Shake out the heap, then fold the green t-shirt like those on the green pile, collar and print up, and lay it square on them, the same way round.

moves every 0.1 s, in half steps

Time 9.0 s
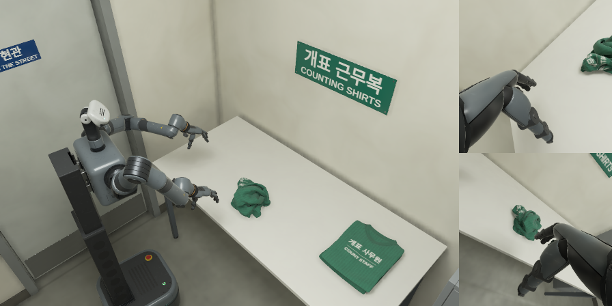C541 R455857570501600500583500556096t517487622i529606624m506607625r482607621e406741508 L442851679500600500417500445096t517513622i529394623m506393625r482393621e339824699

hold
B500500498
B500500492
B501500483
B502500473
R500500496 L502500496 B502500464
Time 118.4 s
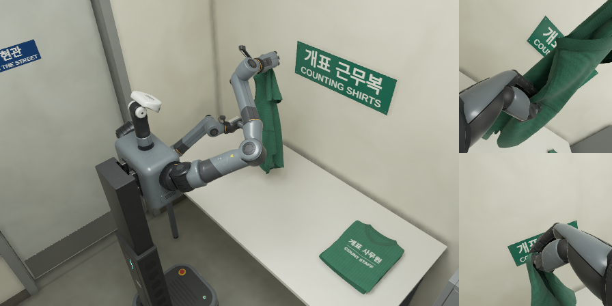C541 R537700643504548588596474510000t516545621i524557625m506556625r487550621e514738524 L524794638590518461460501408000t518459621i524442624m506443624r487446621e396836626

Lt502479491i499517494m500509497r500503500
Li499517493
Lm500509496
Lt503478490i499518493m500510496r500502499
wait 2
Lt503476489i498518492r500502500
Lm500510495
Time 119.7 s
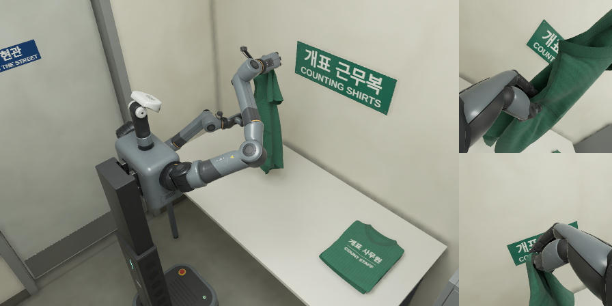C541 R539701642503550587595472513000t516545621i524557625m506556625r487550621e514738523 L520791644589522460458504409000t518460622i524444625m506445625r487450621e392833636

R512506484495494493500 L463474555515508507500
R513508482494494495500 L462468557515508507500r500501499
R513508485494494495500 L460468558515508507500
R513510485494492495500 L463466558515506507500e474464549
R513510485495492493500 L466466555516506506500r500501500e477466541
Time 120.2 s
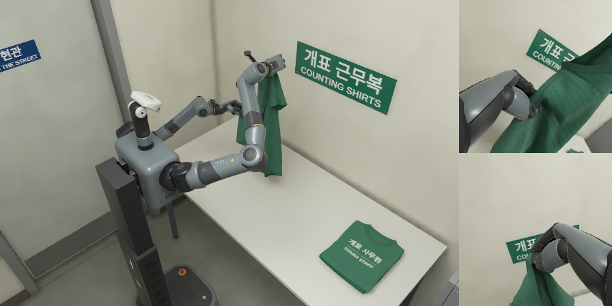C541 R542704638500554584592468520000t516545621i524557625m506556625r487550621e515740518 L510783659584534458452514413000t518460622i524444625m506445625r487450621e384824652

R513512485495494493500 L467464551516508506500e479464540
R513510485494494495500 L469462548516508509500e483462538
R512510484495492496500 L472460545516508509500
R512512484497492495500 L476460543515508507500
R512514486495494493500 L477460538516506506500
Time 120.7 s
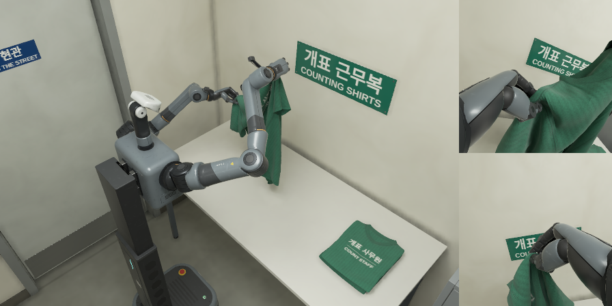C541 R546708634498558582589464527000t516545621i524557625m506556625r487550621e515742513 L502774671578546458444522420000t518460622i524444625m506445625r487451621e380813662

R512512486494494495500 L480458535516506506500
R510512485494494492500 L482456532517504504500
R509514487495496488500 L484456531520500504500
R508518488495496485500 L484454528521496503500
R509518487495496485500 L484450528521496503500e501468517
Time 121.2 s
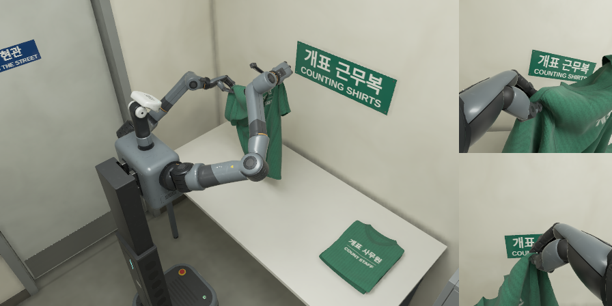C541 R549712630501562578584456533000t516545621i524557625m506556625r487550621e515743509 L497763680576556468443534425000t518460622i524444625m506445625r487451621e379804668

R509516487497496485500 L486450528523496501500e505468515
R509518487496496486500 L488448526523496501500e503466515
R508520488495494485500 L488446524523496501500e503462515
R508522488495494485500 L488444524524494503500e507462514
R508522488495496485500 L490442523523494501500
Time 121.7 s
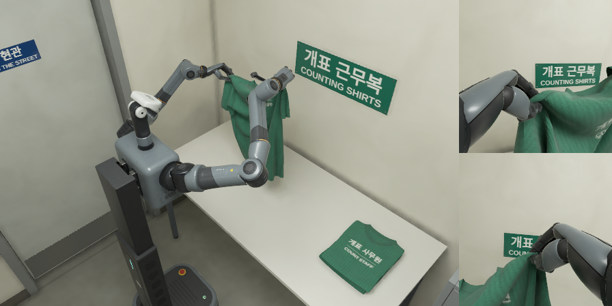C541 R551718627507565576575447539000t516545621i524556625m506556625r487550621e515745504 L494749688576563484445549432000t518460622i524444625m506445625r487451621e380794672

R506522490497496485500 L492440522521496503500
R509524489497496485500 L491440519521496503500
R509524489495496485500 L494438516523496501500
R506524490496496486500 L498440514523496501500
R505522491498496487500e495500485 L498446511520496501500
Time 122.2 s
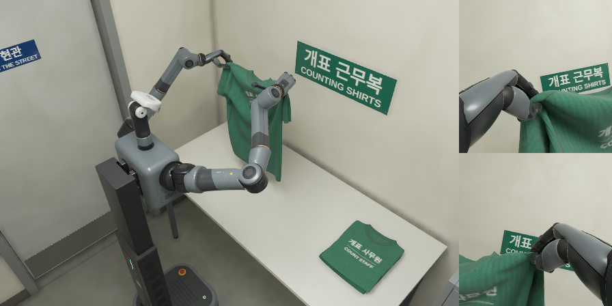C541 R553723625513566574566439543000t516545621i524556625m506556625r487550621e514748499 L493734693575566498446560440000t518460622i524444625m506445625r487451621e383783675

R504518493496496489500 L499456507516498500500
R502510494 L499466504510498501500
R500508497498498496500 L499480504506498500500
L499492502
R500500500 L500498500
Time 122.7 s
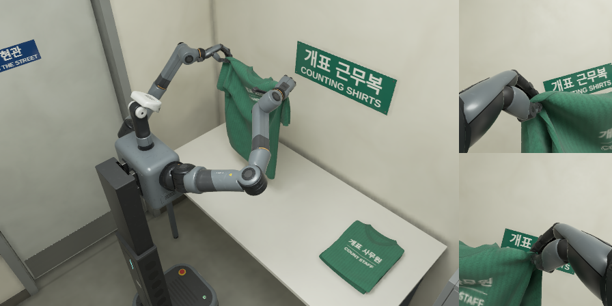C541 R554727624515566573562436545000t516545621i524556625m506556625r487550621e513748497 L493727694575566505447564444000t518460622i524444625m506445625r487451621e384778676

hold
hold
hold
hold
hold
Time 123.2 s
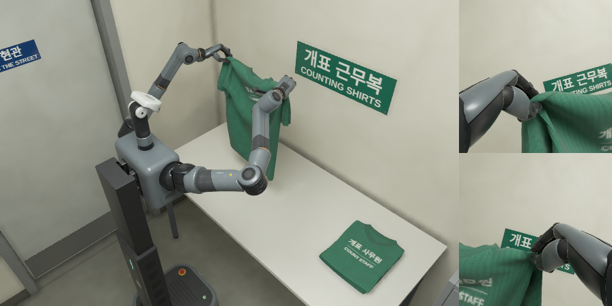C541 R554727624515566573562436545000t516545621i524556625m506556625r487550621e513748497 L493727694575566505447564444000t518460622i524444625m506445625r487451621e384778676

hold
hold
hold
hold
hold
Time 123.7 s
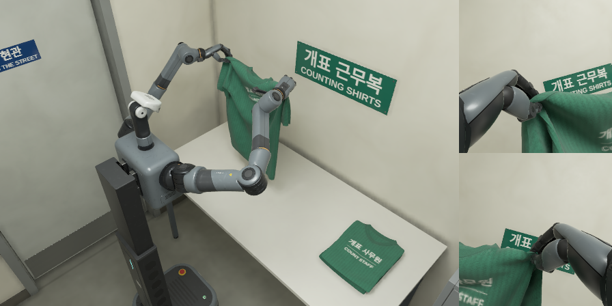C541 R554727624515566573562436545000t516545621i524556625m506556625r487550621e513748497 L493727694575566505447564444000t518460622i524444625m506445625r487451621e384778676

hold
hold
hold
hold
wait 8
R501498496 L495500503
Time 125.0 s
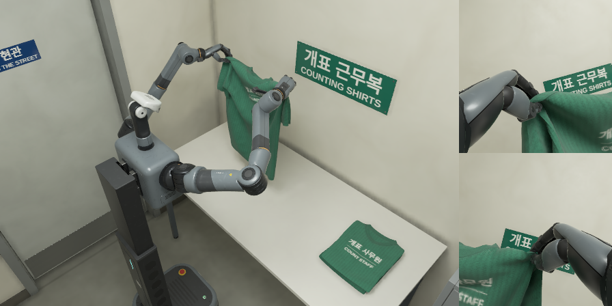C541 R554727624515566573562436545000t516545621i524556625m506556625r487550621e513748497 L493727694575566505447564444000t518460622i524443625m506445625r487451621e384778676

R505498491 L492500506
R508498488 L489498509
R509500487 L488498511e500502500
R509500487 L488498511e501508498
R509500489 L491500511e497502500
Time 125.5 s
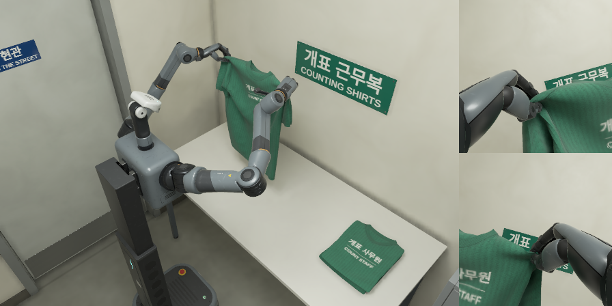C541 R556727621515566573562436545000t516545621i524556625m506556625r487550621e512748495 L491727697575566505447564444000t518460622i524443625m506445625r487451621e383779676

R507500492 L493500508502500501500e497500500
R508498497 L498498509e503498500
R524484515 L520484520
R542472534 L541472535
R549468545 L550466543
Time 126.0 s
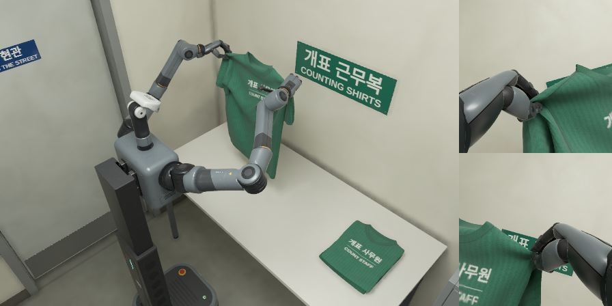C541 R561723623515566573562436545000t516545621i524556625m506556625r487550621e514747500 L494724701575566505447564445000t518460622i524443625m506445625r487451621e388775675

R542476537 L542474537
R502510501 L502508501
R456540459 L453540462
R424540432 L422540435e427558505
R415514427 L415518427
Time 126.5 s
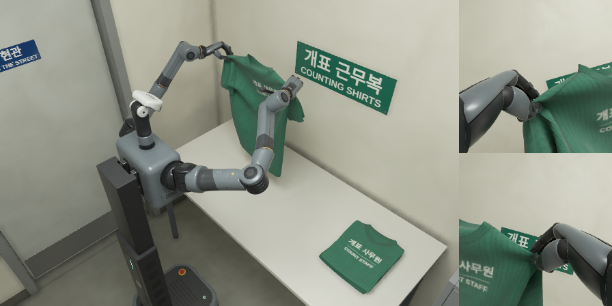C541 R560728622515566573562436545000t516545621i524556625m506556625r487550621e513748495 L492728700575566506447564445000t518460622i524443625m506445625r487451621e383778676

R440480448 L440482448
R476454479 L476452476
R520456520e509484529 L521454518
R554480547e524492558 L554480547
R567518558 L567520558
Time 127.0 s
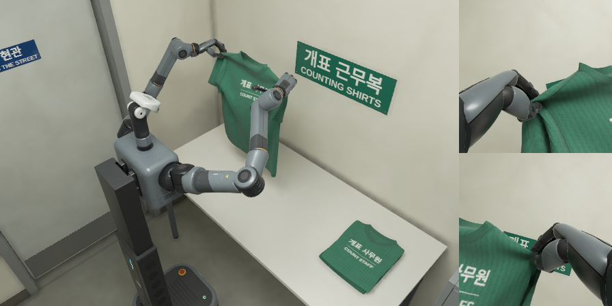C541 R556720619515566573562436545000t516545621i524556625m506556625r487550621e511745495 L488720696575566505447564445000t518460622i524443625m506445625r487451621e384774676

R560550550 L559548551
R527544521 L526542525
R491518492501502498500 L491518495
R470496471 L467496471e480512501
R462486464 L461488466e480508501
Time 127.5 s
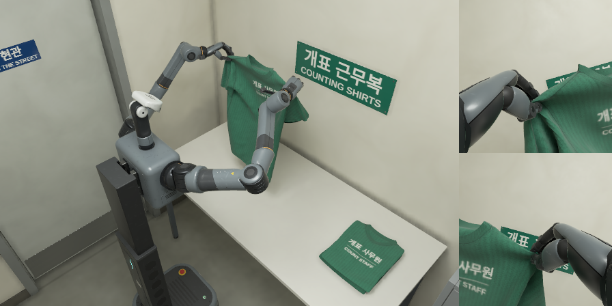C541 R563728625515567573562436545000t516545621i524556625m506556625r487550621e514749498 L495728703574567505447564445000t518460622i524443625m506445625r487451621e385778676

R471490475 L471490475
R488500490 L486498488
R500504500
hold
hold
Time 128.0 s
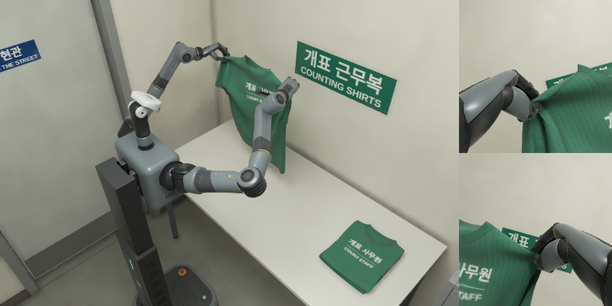C541 R558727620516567573562436545000t516545621i524556625m506556625r487550621e512748494 L490727698575566505447564445000t518460622i524443625m506445625r487451621e382778676

hold
hold
hold
R498498499 L497498500
R498498499
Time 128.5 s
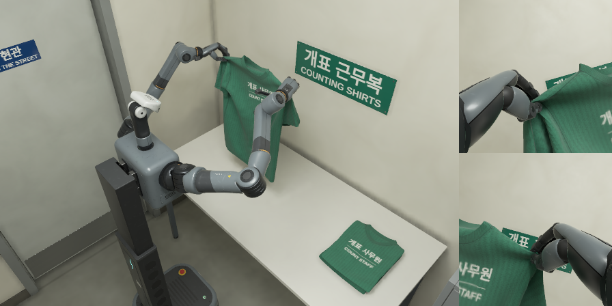C541 R557727620516566573562436545000t516545621i524556625m506556625r487550621e512748494 L490727698575566505447564445000t518460622i524443625m506445625r487451621e382778676

hold
hold
hold
hold
hold
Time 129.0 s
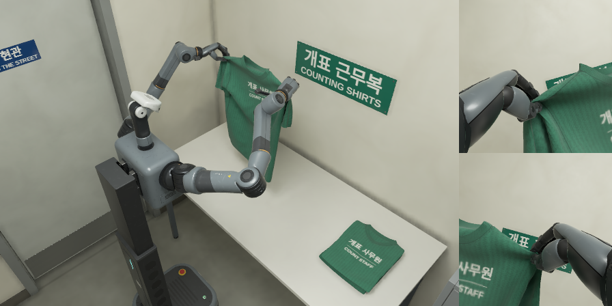C541 R557726620516566573562436545000t516545621i524556625m506556625r487550621e512748494 L490727698575566505447564445000t518460622i524443625m506445625r487451621e382778676

hold
hold
hold
hold
hold
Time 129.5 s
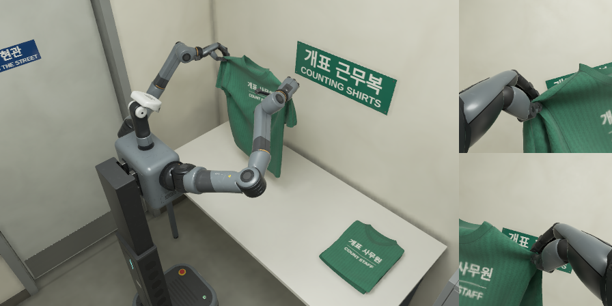C541 R557726620516567573562436545000t516545621i524556625m506556625r487550621e512748494 L490727698575566505447564445000t518460622i524443625m506445625r487451621e382778676

hold
hold
hold
hold
hold
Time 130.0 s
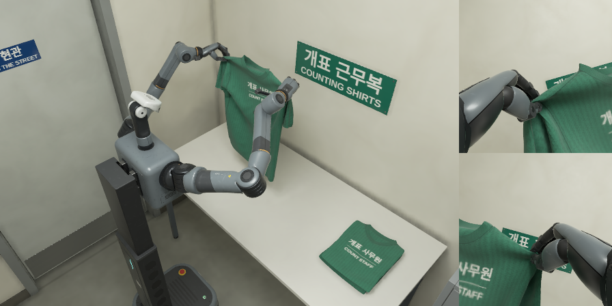C541 R557726620516567573562436545000t516545621i524556625m506556625r487550621e512748494 L490727698575566505447564445000t518460622i524443625m506445625r487451621e382778676

hold
hold
hold
hold
hold
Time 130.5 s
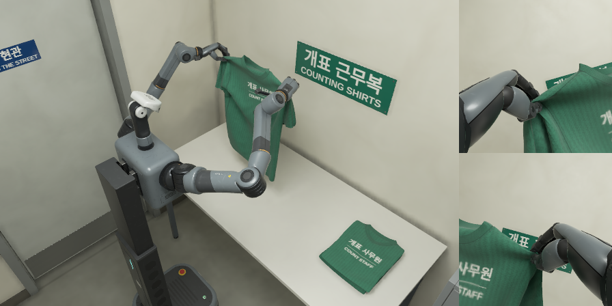C541 R557726620516567573562436545000t516545621i524556625m506556625r487550621e512748494 L490727698575566505447564445000t518460622i524443625m506445625r487451621e382778676

hold
hold
hold
hold
hold
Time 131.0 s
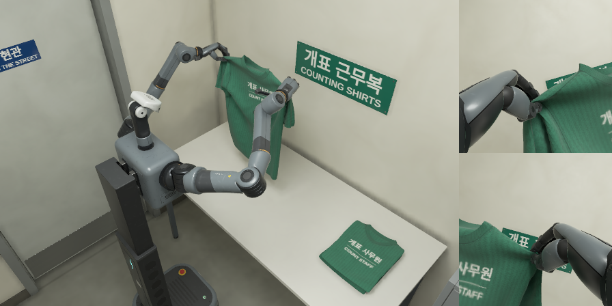C541 R557726620516567573562436545000t516545621i524556625m506556625r487550621e512748494 L490727698575566505447564445000t518460622i524443625m506445625r487451621e382778676

hold
hold
hold
hold
hold
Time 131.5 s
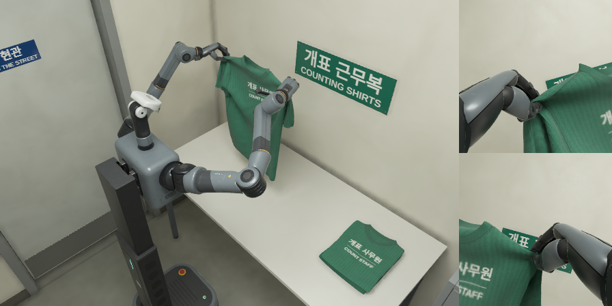C541 R557726620516567573562436545000t516545621i524556625m506556625r487550621e512748494 L490727698575566505447564445000t518460622i524443625m506445625r487451621e382778676

hold
hold
hold
hold
hold
